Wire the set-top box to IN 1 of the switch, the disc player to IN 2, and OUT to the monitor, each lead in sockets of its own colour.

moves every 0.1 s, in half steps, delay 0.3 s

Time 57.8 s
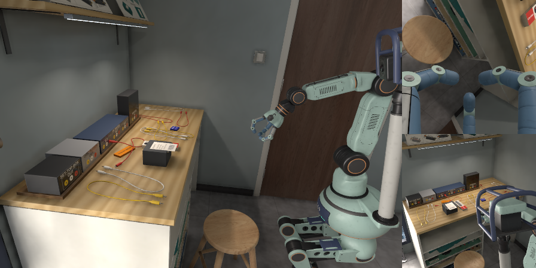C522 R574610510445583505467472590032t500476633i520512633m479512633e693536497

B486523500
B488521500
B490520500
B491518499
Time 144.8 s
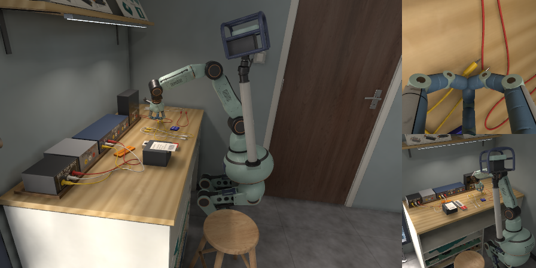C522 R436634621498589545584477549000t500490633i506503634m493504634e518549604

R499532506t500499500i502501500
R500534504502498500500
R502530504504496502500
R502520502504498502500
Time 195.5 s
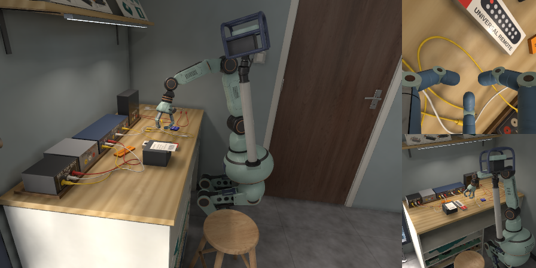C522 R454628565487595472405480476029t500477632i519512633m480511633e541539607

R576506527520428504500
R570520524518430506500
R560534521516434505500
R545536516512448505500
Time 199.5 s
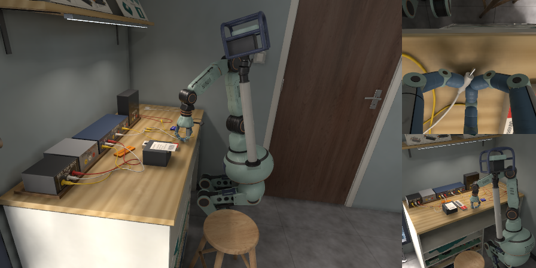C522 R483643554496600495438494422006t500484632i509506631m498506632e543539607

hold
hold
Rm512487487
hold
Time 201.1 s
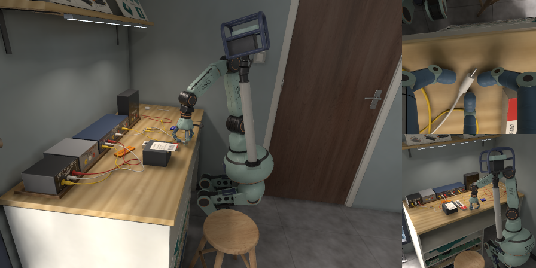C522 R483644553496600495435494425034t500472632i520511632m479513632e542539607

hold
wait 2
R500496500
R500490500
R500482500
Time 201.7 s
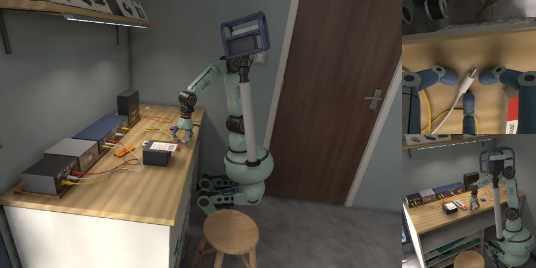C522 R483644553496600495435494425032t500476632i521511633m479512632e542539607

R500474500
R500468500
R500468500
R498476500
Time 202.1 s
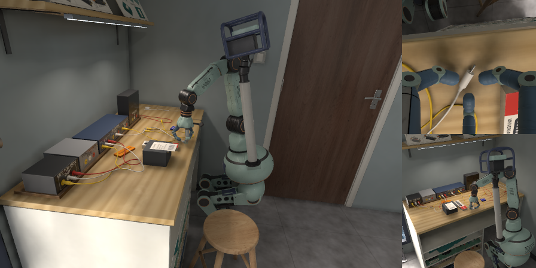C522 R483640553496600495435494425032t500476632i521511633m479512632e544539608

R500490500
hold
hold
R498490502490488497500
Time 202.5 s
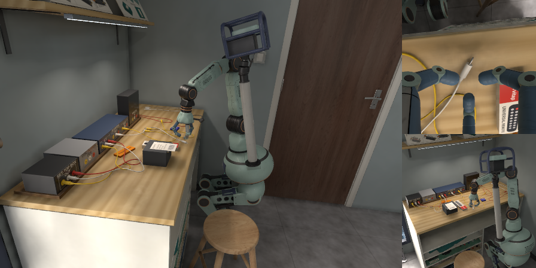C522 R483635553496600495435494425032t500476632i521511633m479512632e545538609

R493478505483476490500
R493474507479472488500
R493478507479472486500
R491480509481472486500
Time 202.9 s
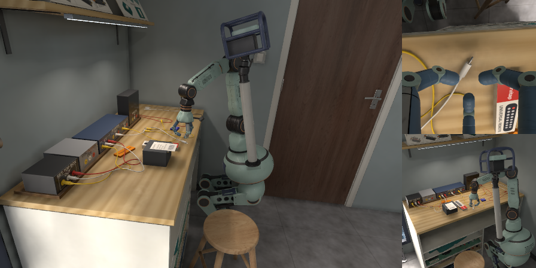C522 R482633554500599488441490420032t500476632i521511633m479512632e546538610

R489484509481470484500
R489498511482470482500
R487512511484472482500
R489520509484472482500
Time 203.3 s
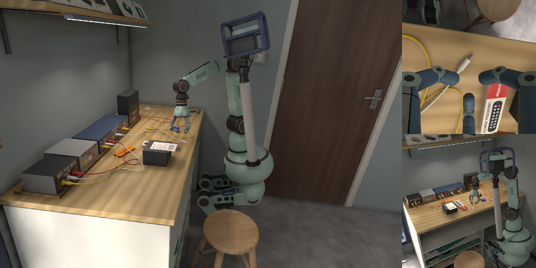C522 R481628555517595473461482410032t500476632i521511633m479512632e544539608

R491524507486472481500
R493526505486472481500
R494526503488474481500
R496516502493484487500
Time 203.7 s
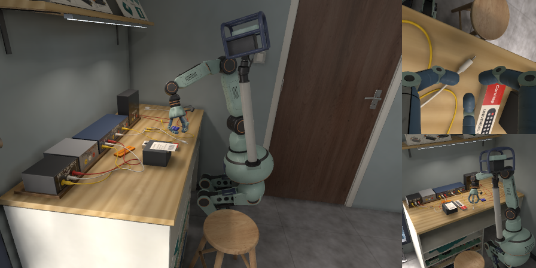C522 R479632557534589468476476406032t500476632i521511633m479512632e533542604

R498506500498494496500
R502500500
hold
R502502500t500504500i495498500m504498500
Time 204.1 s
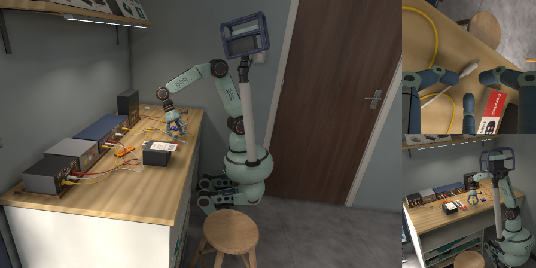C522 R478635557546583468485472405032t500476632i521511633m479512632e524546602

R510514495
R517526489t500504500m504498500
R515530491t500503500i495497499m504498500
R510528495t500503500i496497500m504498500
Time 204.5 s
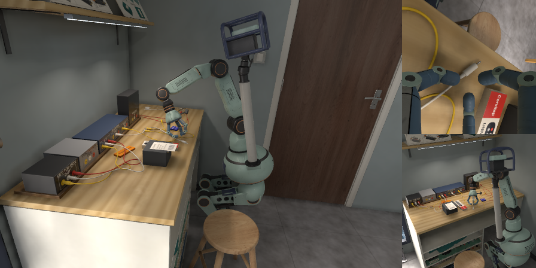C522 R480636557546583468485472405026t500479632i518510633m481511632e525546602

R504520498t500503500i496497500m504498500
R500512500t500504500i496498500m504498500
Rt500504500i495498500m504498500
R500504500t500504500i495498500m504498500
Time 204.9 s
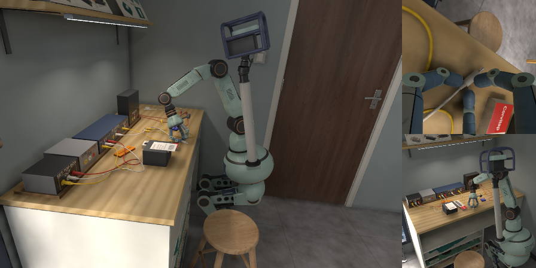C522 R482642556546583468485472405016t500483632i513507633m486508632e524546601

Rt500504500i500499500m504497500
R500502500t500504500i500501500m499500500
R500492500t500504500m499500499
R500482500t500502499i496498498m504497497
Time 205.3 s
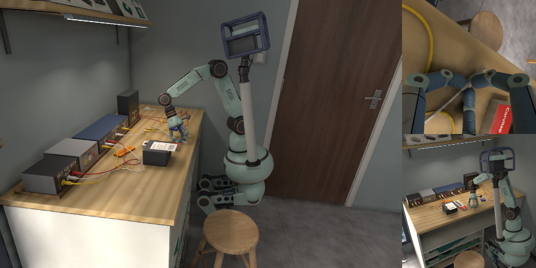C522 R482643556546583468485472405009t500488632i511506633m489507633e523546601

R498472498t500502497i494496496m507496496
R496468496t500503497i493496496m508495496
R493468491t500504497
R491472489t500505497i495497497m508495495
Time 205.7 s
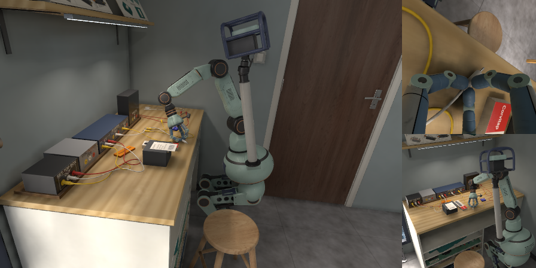C522 R482639555546583468485472405005t500490632i509505631m490506632e525546601

R495484493t500506497i496498498
Rt500506496i495497497m509494494
Rt500507496m510494493
Rt500508495i494496496m511493492
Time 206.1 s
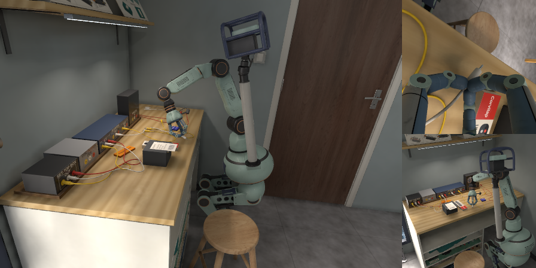C522 R480633554546583469485472405001t500490632i505503629m491506632e526545601

hold
R498498502500502500500t500509494i492495494m512492490
R487486509500512500500
R476468520500526500500t500510493i491495493m513491489
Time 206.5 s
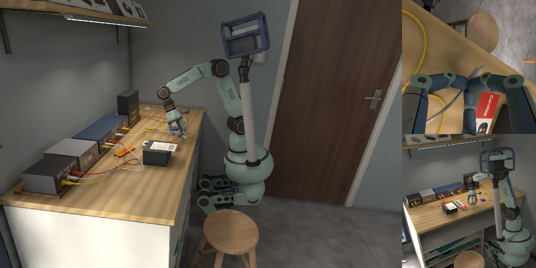C522 R480633554546583468485472405001t500490633i505503630m492506633e526545601

R463452531500540498500
R454440540498550498500
R448430546498558500500
R446428545498560500500t500511492i490494493m514491488
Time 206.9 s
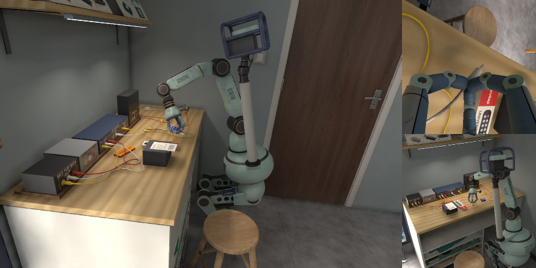C522 R475627558540583461468472409001t500490633i505503630m492506633e528544604

R444426545498562500500t500512491i489493491m516490486
R444428545498562498500t500513490i487493489m517489484
R448428546498560500500t500514489i487492488m518488483
R446428545498560502500
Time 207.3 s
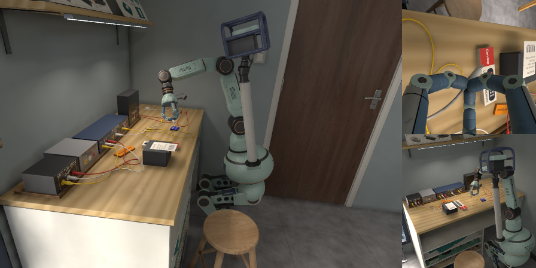C522 R462611567518582445431471433001t500490633i504503630m492506633e536541607

R446426545498562502500
R446428543498562500500
R442426539498564502500i487492489
R439426531498564502500
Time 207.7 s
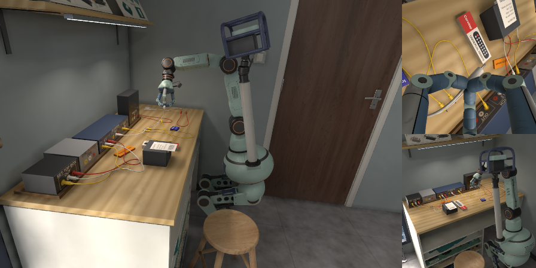C522 R448593578489581442407471477000t500491633i504503630m492506633e541539608

R437430508496562500500
R433434484494562499500
R438452450494552499500
R447468423492542497500
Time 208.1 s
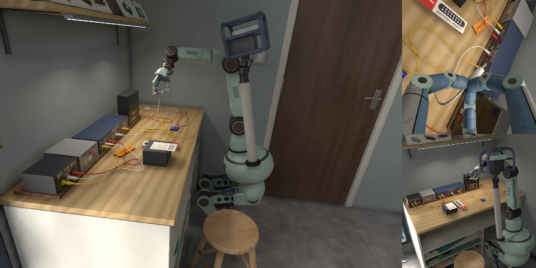C522 R436579584466580450406471518000t500491633i504503630m492506633e543539608

R454484408492530497500
R461496402492522499500
R467506401490520499500
R471514399490520497500
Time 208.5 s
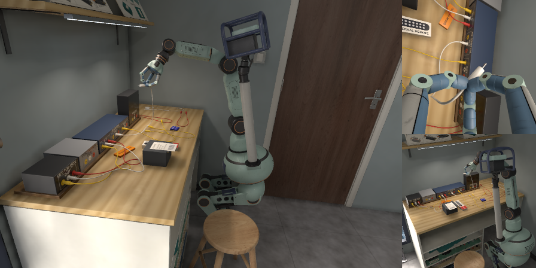C522 R423571569453579460416475549000t500491633i504503630m492506633e537541607

R477522400490520497500
R481530402490520499500
R486540406490518499500
R490548409490518499500
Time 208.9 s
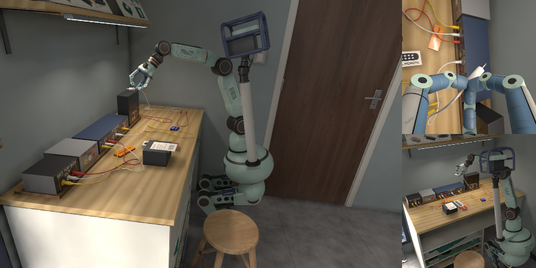C522 R416574548449577463425480563000t500491633i504503630m492506633e528544601

R492554411490520499500
R496558413490520499500
R498560413490518501500
R498560415490518501500
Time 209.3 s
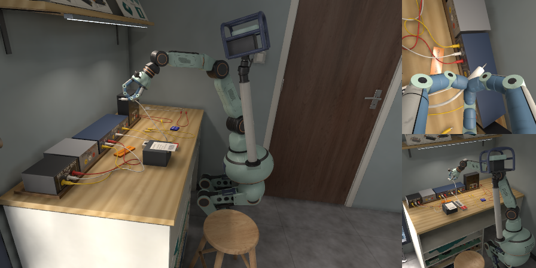C522 R414584527444575465435486574000t500491633i504503630m492506633e523548593

R496560415490518499500
R493564417492518499500
R489570423492520501500
R484572428490520503500
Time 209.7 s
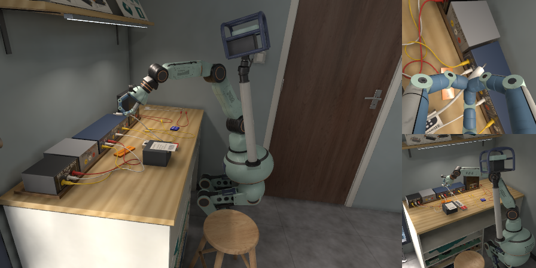C522 R412598506439573469447492585000t500491633i504503630m492506633e518553583

R480574434490518503500
R477580438492518501500
R477580442492520501500
R477578442492520503500
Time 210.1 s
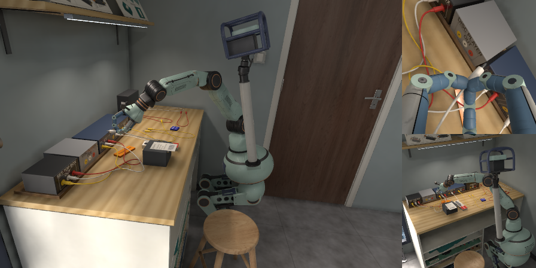C522 R409613493435571473459497591000t500491633i504503630m492506633e512562570

R478568452492516503500
R479554462494512503500
R478532480496508502500
R477516492496506502500
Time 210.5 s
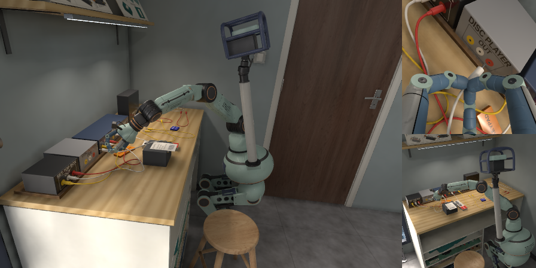C522 R404629480430569479472502596000t500491633i504503630m492506633e506577558

R484506499
hold
hold
R496498502494498495500
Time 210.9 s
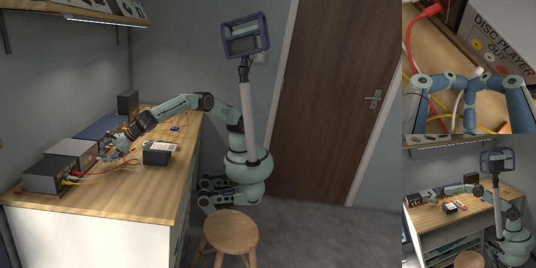C522 R400634478429567480477504597000t500491633i504503630m492506633e503584553

R492498503487496491500
R490498505485496491500
R490498503485496491500
R494498501491496493500
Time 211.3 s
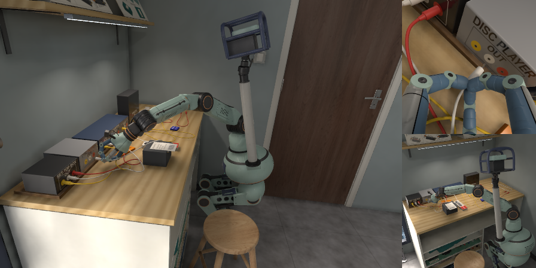C522 R398634478432569475476511596000t500491633i504503630m492506633e502584555

hold
hold
hold
R500500500498500498500
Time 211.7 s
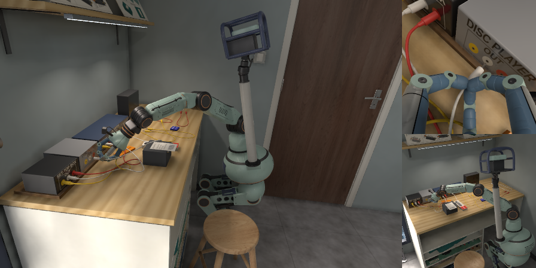C522 R397634478435570470474517595000t500491633i504503630m492506633e501583557

R498500500498500496500
R494502499
R490500499
R488500501
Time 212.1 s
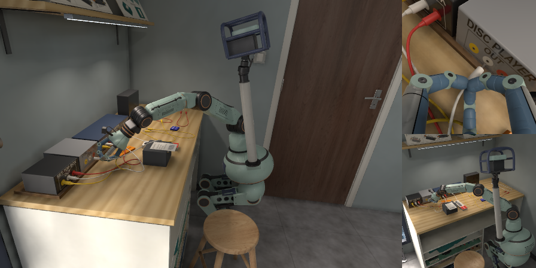C522 R397634478436571469474518595000t500491633i504503630m492506633e501584557

R488500503
R492500501
hold
hold
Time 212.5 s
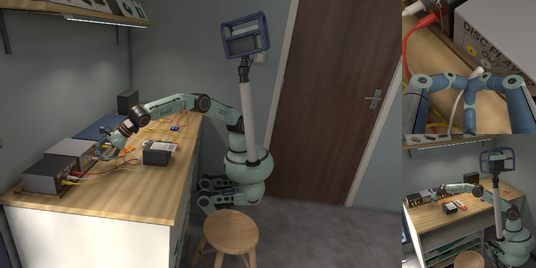C522 R395634478437571469474518595000t500491633i504503630m492506633e499587556

R484502503500502504500
R472504503501502506500
R476504502
R488502503
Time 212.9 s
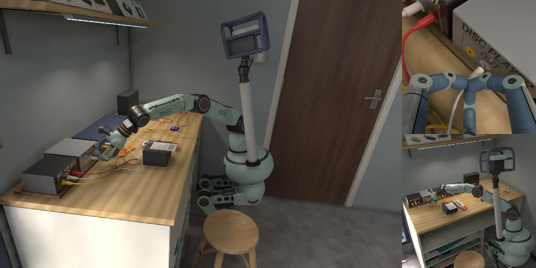C522 R394634478436570469475518595000t500491633i504503630m492506633e499588556

R498504502
R504504500
R504502500
hold
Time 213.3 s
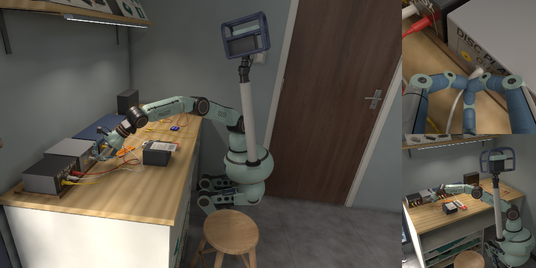C522 R392634478434569470475517595000t500490633i504503629m491505633e498590555

hold
Rt500512491i489494491m516490486
R500502500t500501496i500500497m505496492
Rt500490499i512507502m492504498
Rt500485501i516509503m487506499
R500498500t500485502i515509504m485507502
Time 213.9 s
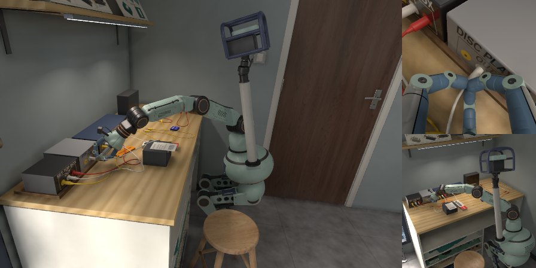C522 R393634478434569470475517595001t500490633i504503629m492506633e499589555

Rt500493501i510506503m492504502
hold
Rt500501499i506503502
Ri506503502
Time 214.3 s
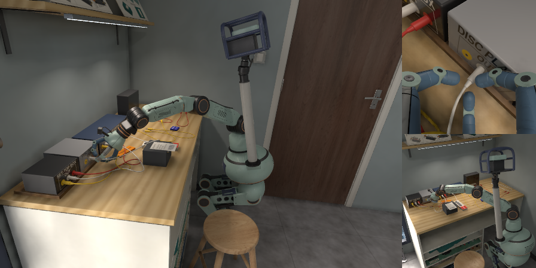C522 R393634478434569470475517595030t500475633i517510631m479512632e499589555

Ri507503502
hold
Ri507504503
R498494504i507504503
R501484510i507504503
R504476520
R507472533502500498500i506503502
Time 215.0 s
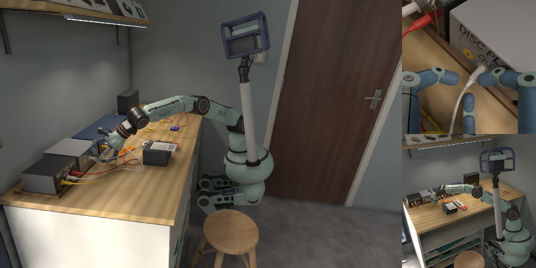C522 R393634478434569470475517595031t500476632i519511632m479512633e499589555

R515476554506502499500
R527486577510502497500i501500501
R536492594512502495500i497498499
R537496600514504495500i495497499
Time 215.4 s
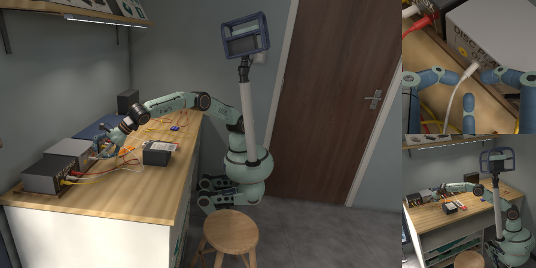C522 R394629484434570471475516596035t500476632i525514634m479512633e501579561

R537498600514504495500i496498499
R539500600515504493500i498499499
R537500602515506493500
R537500602514506495500
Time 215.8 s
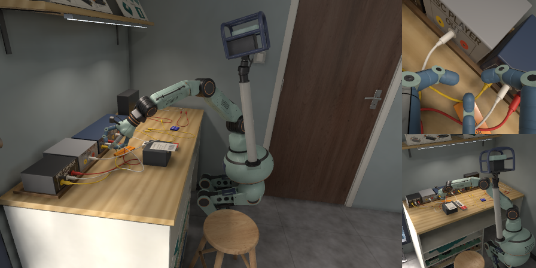C522 R402628504435573479477508597033t500476632i522513634m479512633e508563574

R537500602514504495500
R537500600515504493500
R537500600517504493500
R537498600517504493500
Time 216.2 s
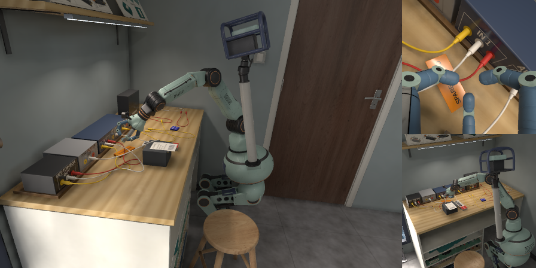C522 R410628526437577489481498598032t500476632i521512633m479512633e516553586

R535498600515506493500
R535500600515506493500
R535500600515506493500
R537500600515504493500
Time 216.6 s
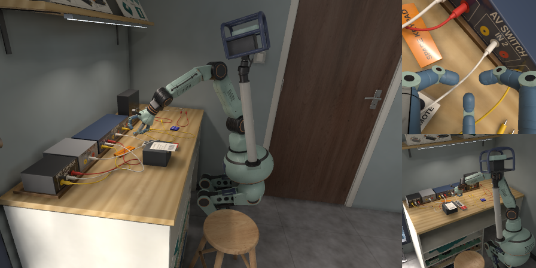C522 R419628549440580499483488598032t500476632i521512633m479512633e525546596

R534508593514504495500
R529524581512506495500
R523532562510504495500
R516530542509502495500
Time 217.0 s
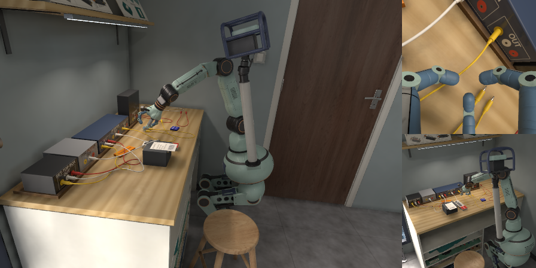C522 R427628571444582509485479597032t500476632i521512633m479512633e534542603

R510522523506502497500
R503510508
R500502502
hold
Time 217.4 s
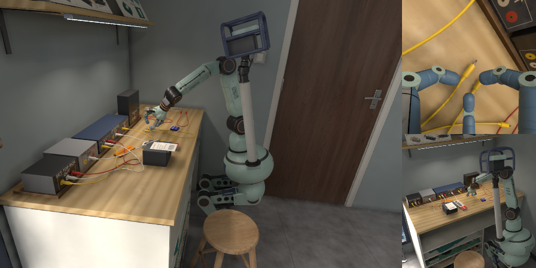C522 R432635584447583516487473595032t500476632i521512633m479512633e535541604

hold
R488514503t500504501i495497500m505498500
R479528506
R481532506500502500500t500504500m505498500
R492526503t500504500i495497500m505497500
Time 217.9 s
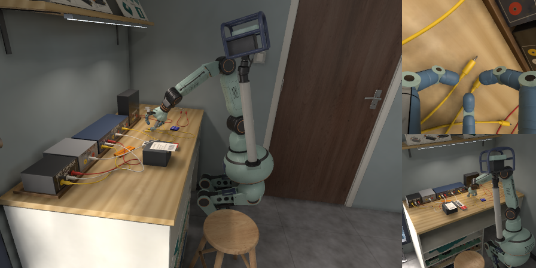C522 R432636584447583517487472595032t500476632i521512633m479512633e534542604

R498520500t500504500i495497500m504497500
R500514500i495497500m505497500
Rt500504500i495497500m505497500
R500506502500500500500t500504500i495497500m505497500
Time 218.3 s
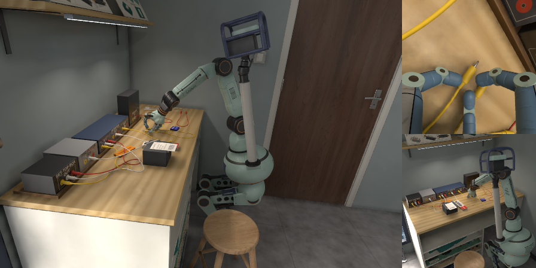C522 R428642585447583518488472595019t500482633i515508633m485509633e529544602

Rt500505500i499500500m505497500
R500504502t500505500m505497500
R500494502t500502498i496498497m503498497
R498484500t500503497i493497496m505496495
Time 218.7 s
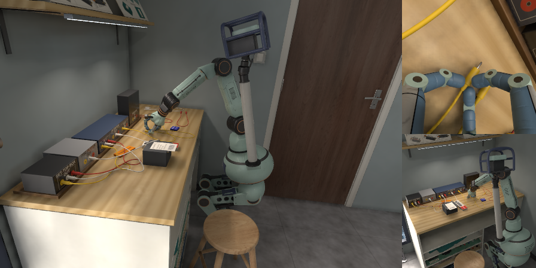C522 R428643585447583517488472595009t500486633i511506633m490506633e529544602

R498472498t500504497i493496496m506495495
R499466494t500505497i494496497
R495468490m507495495
R493474487t500505497i495498498m508495494
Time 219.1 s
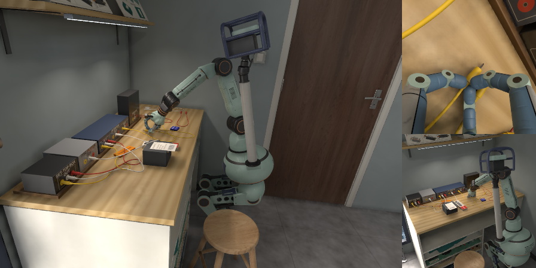C522 R428640585447583518488472595004t500488632i508505631m492505633e531543603

R497486492t500506496i495498497m509494493
Rt500507496i494498496
Ri493497496m510493492
Rt500508495i493497495m511493491
